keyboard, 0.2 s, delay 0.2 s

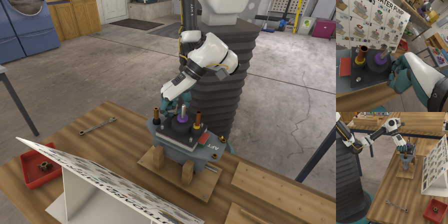R 25 369 464, 0 100 0, -94 0 -35, 2, tips 17 34 106, 18 59 108, 6 44 72, -9 40 64, -21 39 58. Base. Camera 562, 1 61 79, 100 -1 0

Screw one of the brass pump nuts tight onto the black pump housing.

> a1 r1 q19 x1 thumb 0 7 -2 index 2 -6 0 middle 0 0 2 ring -1 0 2
